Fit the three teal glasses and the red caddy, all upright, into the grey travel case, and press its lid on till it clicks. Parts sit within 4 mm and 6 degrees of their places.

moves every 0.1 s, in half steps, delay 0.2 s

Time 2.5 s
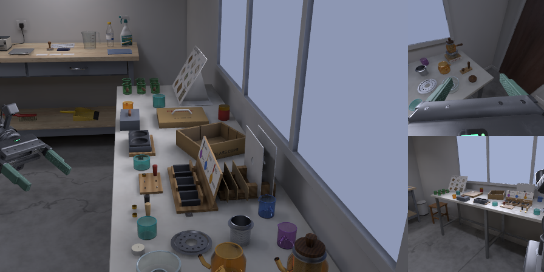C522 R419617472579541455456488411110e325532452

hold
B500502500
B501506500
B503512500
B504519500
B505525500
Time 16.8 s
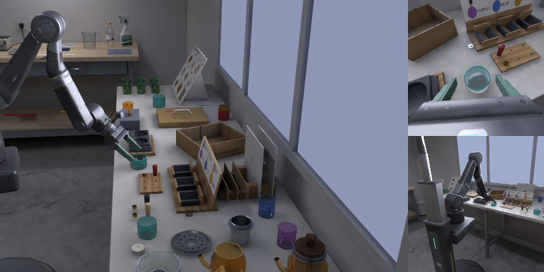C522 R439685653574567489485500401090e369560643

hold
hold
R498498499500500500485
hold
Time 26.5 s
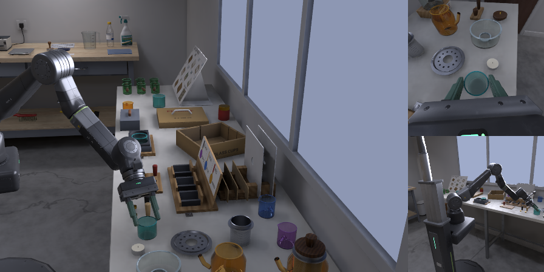C522 R464685534534571438412500452057e382584602

R497494501
R497476503
R496450505
R494426519
R491412537500498500500
R487418562500496500500
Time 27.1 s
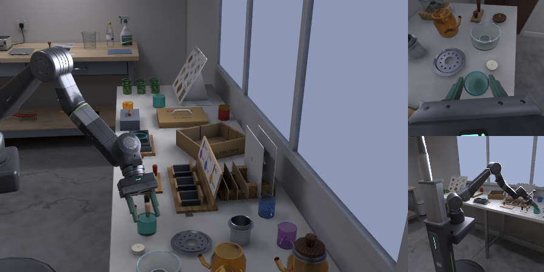C522 R464680534534571438412500452057e381581603

R483434582500494500500
R483452597500490500500
R480466604500488500500
R479480606500486500500
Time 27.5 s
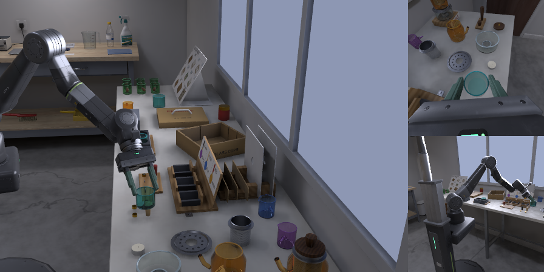C522 R462663547536571439414500449057e373568612

R480490609500486500500
R480496609500484500500
R479496611500484500500
R479496611502484501500
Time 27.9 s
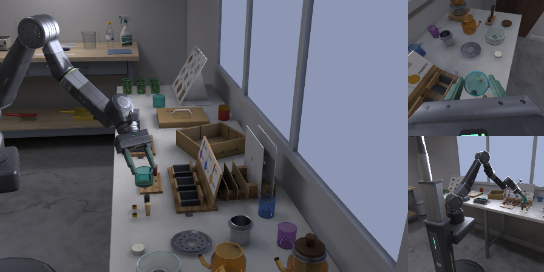C522 R458658570542570443419500441057e367558623

R479498611502484501500
R480498609500484500500
R480498609500484500500
R479496611500484500500
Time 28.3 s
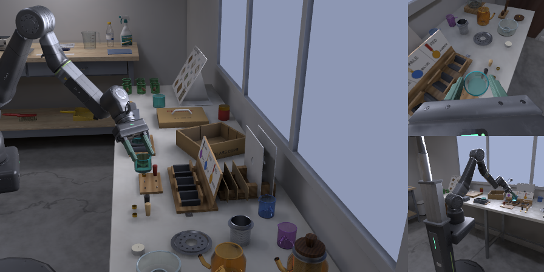C522 R455658591548571448426500433057e361553632

R479496611500484500500
R480496609502484501500
R480498609502484501500
R479498611500484500500
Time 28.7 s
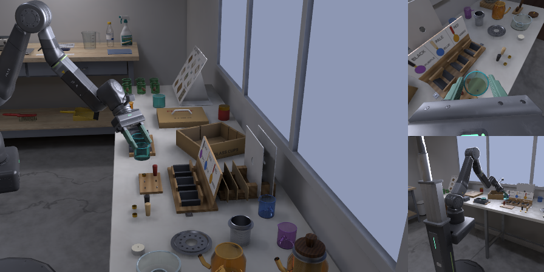C522 R450657618554570454436499423057e357550642

R479498611501484498500
R480498609501484498500
R480496609500484500500
R480496609502486501500
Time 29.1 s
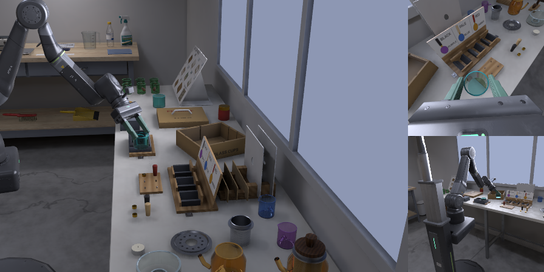C522 R446657642559570461445500416057e353548652

R480498609502486501500
R478500608500488500500
R479502606500490500500
R480510598500494500500
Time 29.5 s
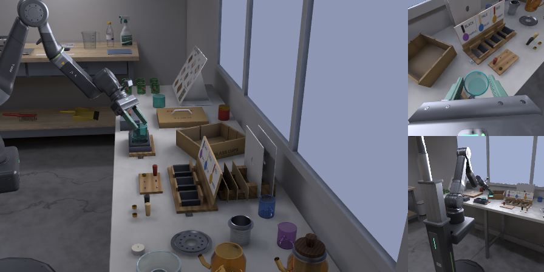C522 R443657663563571467454500411057e349548662

R482520584
R488528555500498500500
R494530526
R498518506
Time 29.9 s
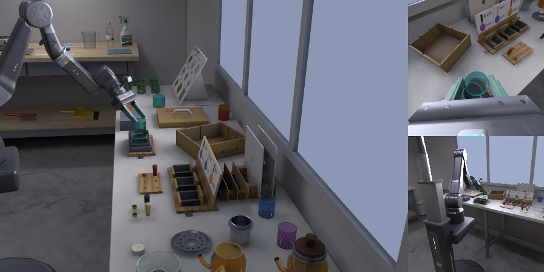C522 R439660688565571471459500409057e348552673

hold
hold
hold
hold
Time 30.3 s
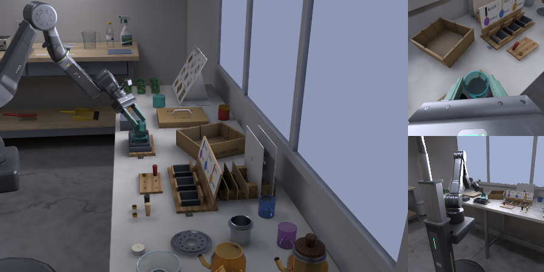C522 R438664691565571471460500408057e350554676

hold
hold
R499500497
hold
hold
R499498497
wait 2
R498506499
R498516499
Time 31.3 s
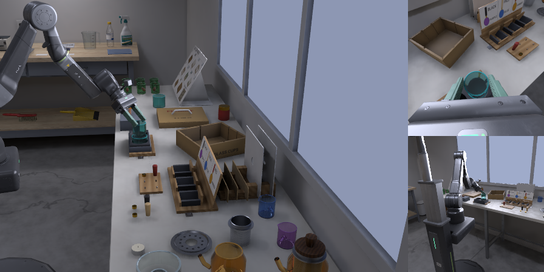C522 R438664691565571471460500408057e350554676

R499520497
R499520497
R498528499
R498538499
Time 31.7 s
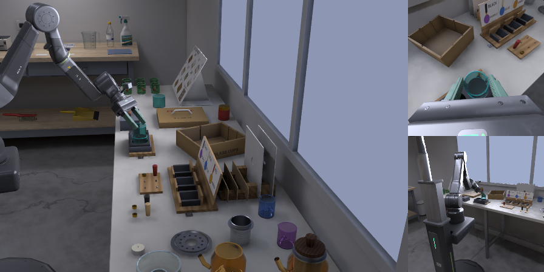C522 R438668691565570471460500408057e351556677

R498536499
R498528499
R498516499
hold
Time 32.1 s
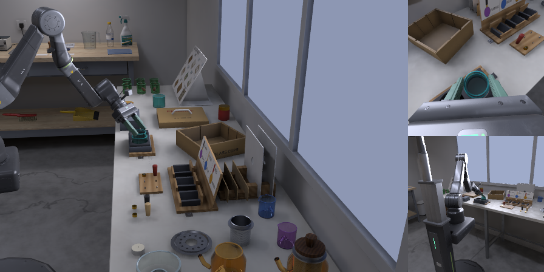C522 R438675691565571471460500408057e356559679

hold
R498500499502500501515
hold
R498500499500500500500
hold
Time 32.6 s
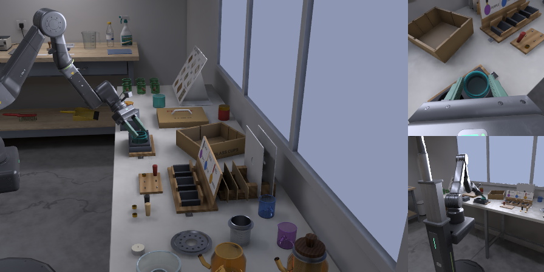C522 R438676691565571472460500408057e357560679

hold
hold
hold
hold
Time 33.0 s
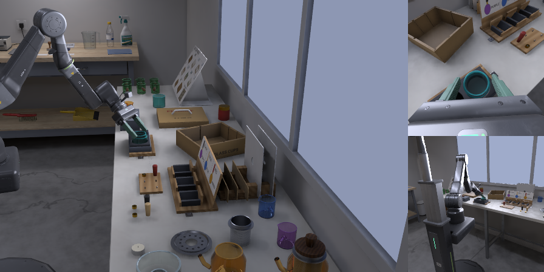C522 R438677691565571472460500408072e357561679

R499482497
R497464492
R489458476
R482460455500500500522
R474468433
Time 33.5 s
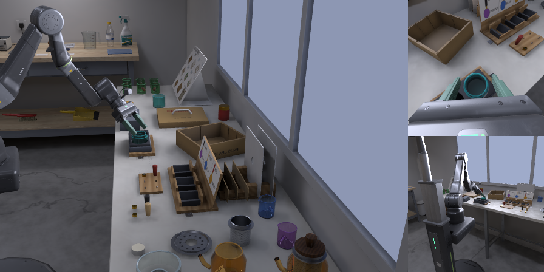C522 R438672690565571472460500408072e355558678

R470476416499500497500
R467484408500500496500
R467486408500500496500
R466488410499500497500
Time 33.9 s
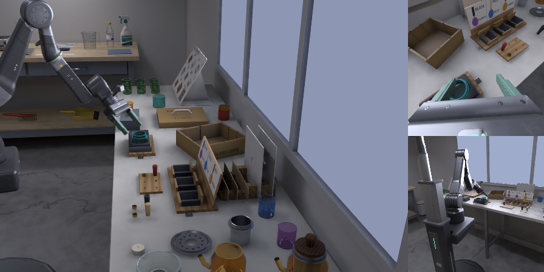C522 R432666675566570471460500408094e350551668

R466490410497500497500
R467492414
R469492424499502497500
R476492442
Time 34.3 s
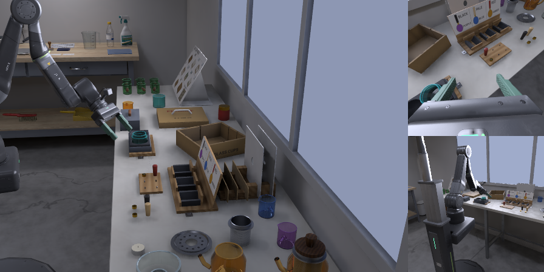C522 R426664658568568471460500408094e346545655

R484494461
R491498479
hold
hold
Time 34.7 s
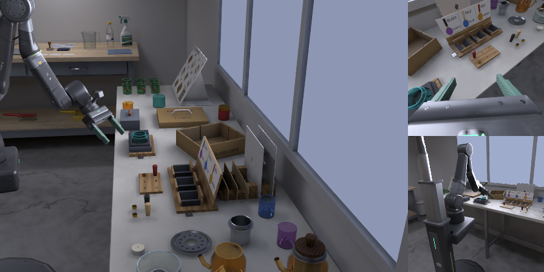C522 R421662644568567470460500408094e343542646

hold
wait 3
R499498502
hold
hold
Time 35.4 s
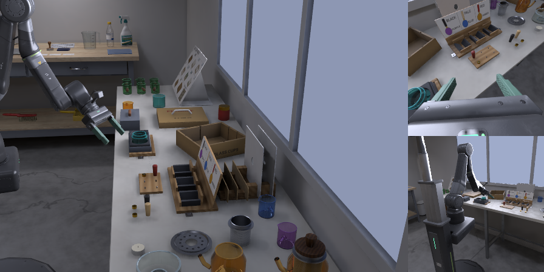C522 R421662644568567470460500409094e343542645

hold
B501501500
B502505500
B505510500
B507515500
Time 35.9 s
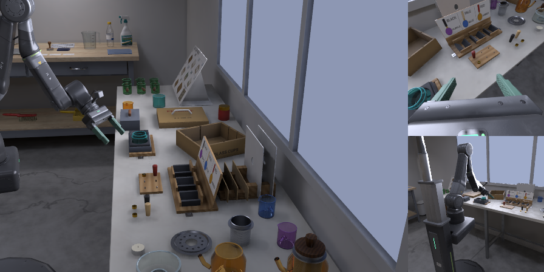C522 R421662644568567470460500409094e343542646

B510520500
B512526501
B515531501
B517535501
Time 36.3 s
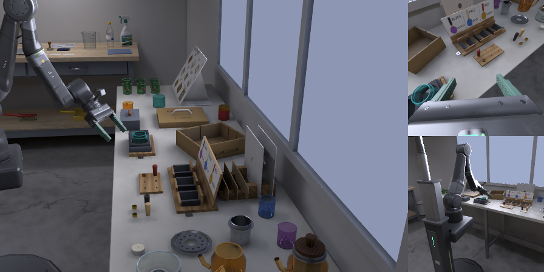C522 R421662652568567470460500409094e343542652

B519539500
B521543500
B523547501
B525551501
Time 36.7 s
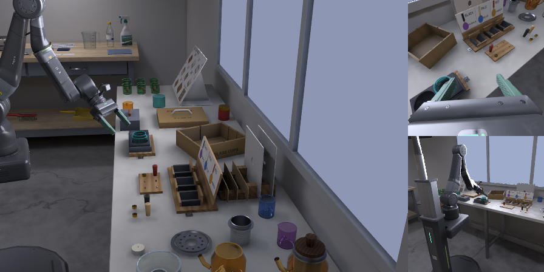C522 R423662670568567470460500408094e344542669

B527554501
B528557501
B529559501
B530561501
